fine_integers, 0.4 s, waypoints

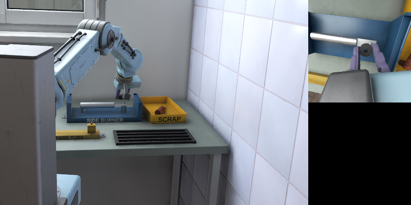R 804 -130 97, 43 25 -87, 52 -86 1, 27. Base. Camera -752 -306 527, 96 2 -28, 3 -100 5
80360,-13012,9716,-28081,-7820,-7497,2739,0,0,0

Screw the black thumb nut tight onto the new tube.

81457,-14332,8799,-27535,-8979,-7356,1395,-4,-1,-4
